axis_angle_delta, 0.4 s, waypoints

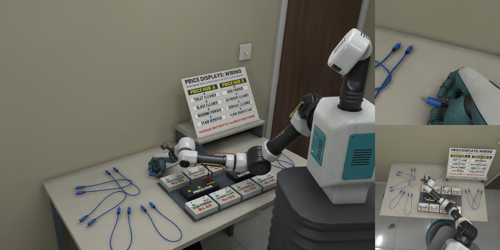R 612 -435 -3, 43 26 -86, 52 -86 0, 10, tips 18 29 106, 18 64 108, 7 44 75, -10 40 66, -21 39 60. Base. Camera 565 958 899, -7 -90 -42, -100 7 2

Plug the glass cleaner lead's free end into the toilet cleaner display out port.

position: -0.1 0.0 -0.2; rotation: -0.01 0.96 -0.29 0.1; gripper: 0.4; thumb: 0.0 0.4 0.0; index: 0.1 -0.5 0.0; middle: 0.0 0.0 0.0; ring: 0.0 0.0 0.0; little: 0.0 0.0 0.0
base: 0.0 0.0 0.0
